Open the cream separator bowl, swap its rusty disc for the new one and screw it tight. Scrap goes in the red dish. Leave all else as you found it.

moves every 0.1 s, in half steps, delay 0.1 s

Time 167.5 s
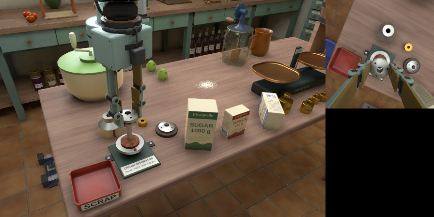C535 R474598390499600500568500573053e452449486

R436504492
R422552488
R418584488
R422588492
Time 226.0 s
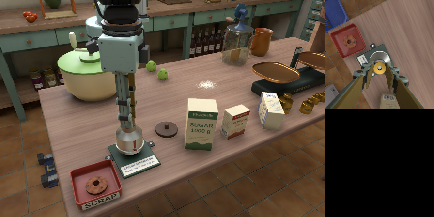C535 R474602390499600500516500599034e453451485

R500502500500582500500
R500502500500582500500
R500502500500582500500
R500502500500584500500
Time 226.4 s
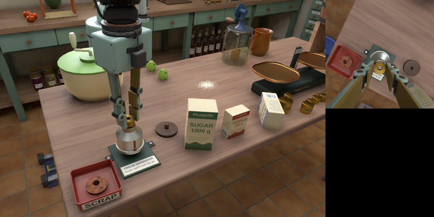C535 R474602390500600500569500572034e453451485

R500502500500584500500
R500502500500582500500
R500502500500582500500
R500502500500584500500
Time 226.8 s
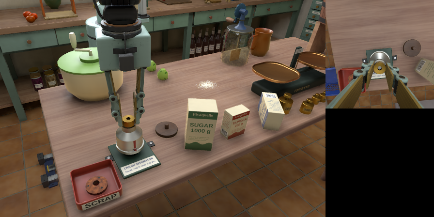C535 R474602390500600500598500519034e453451484

R500502500500584500500
R500502500500584500500
R500502500500586500500
R500502500500584500500
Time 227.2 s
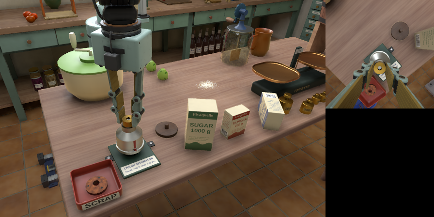C535 R474602390500600500594500466034e453451484

R500502500500584500500
R500502500500582500500
R500502500500582500500
R500502500500582500500
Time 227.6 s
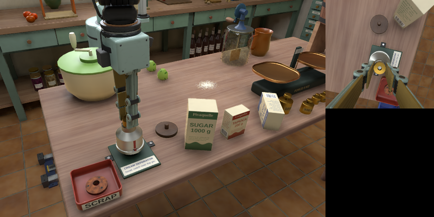C535 R474602390500600500550500414034e452451485

R500502500500584500500
R500502500500584500500
R500502500500582500500
R500502500500582500500
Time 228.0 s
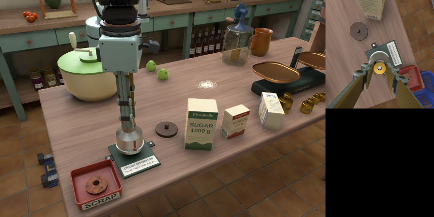C535 R474602390501600500492500400034e452451485

R500502500500582500500
R500502500500582500500
R500502500500584500500
R500502500500584500500
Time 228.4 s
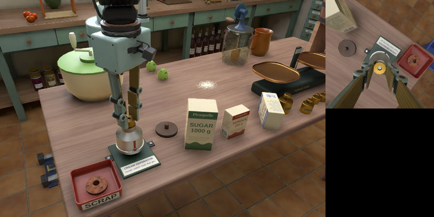C535 R474602389500600500437500423034e452450485

R500502500500570500500
R500502500500538500500
hold
hold
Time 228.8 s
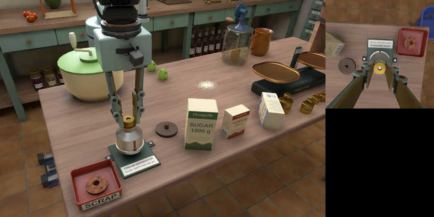C535 R474602389500600499408500461034e453450485

R500500500500500500513
hold
hold
hold
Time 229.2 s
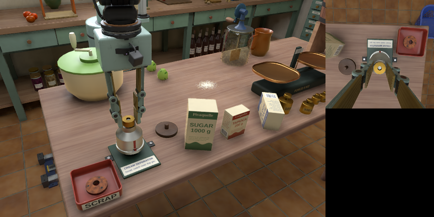C535 R474602389500600499408500461046e453450485

R500500500500496500500
R500500500500472500500
R500500500500440500500
R500500500500422500500
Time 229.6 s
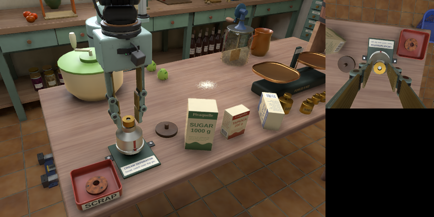C535 R474602389500600499414500449048e453450485

R500500500500416500500
R500500500500416500500
R500500500500418500500
R500500500500418500500
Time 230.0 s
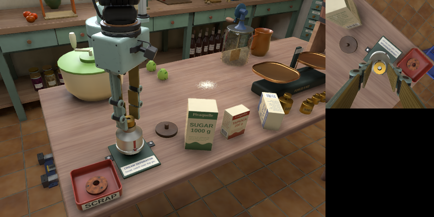C535 R474602389500600500459500409048e452450485

R500500500500418500500
R500500500502418500500
R500500500502416500500
R500502500500416500500
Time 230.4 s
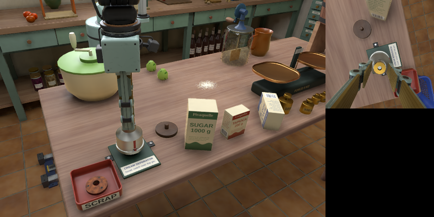C535 R474602389501600501518501402048e452451484

R500500500500418500500
R500500500500418500500
R500500500500416500500
R500500500500416500500
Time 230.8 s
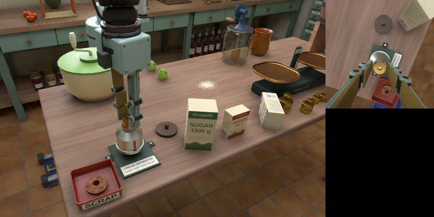C535 R474602390500600501571501430048e453451484

R500500500500416500500
R500500500500416500500
R500500500500416500500
R500500500500416500500
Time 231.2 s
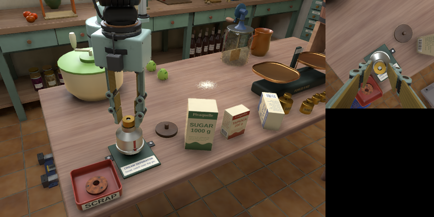C535 R474602390500600501599500484048e453451484

R500502500500416500500
R500500500500418500500
R500500500500418500500
R500500500500418500500
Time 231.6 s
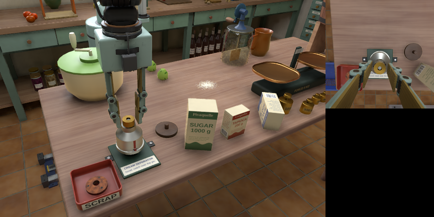C535 R474602390499600500590500544048e453451484

R500500500500418500500
R500500500500418500500
R500500500500418500500
R500498500500418500500
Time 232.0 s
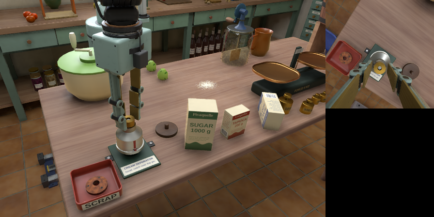C535 R474602390499600500549500587048e453451484

R500500500500416500500
R500500500500416500500
R500500500500418500500
R500500500500418500500
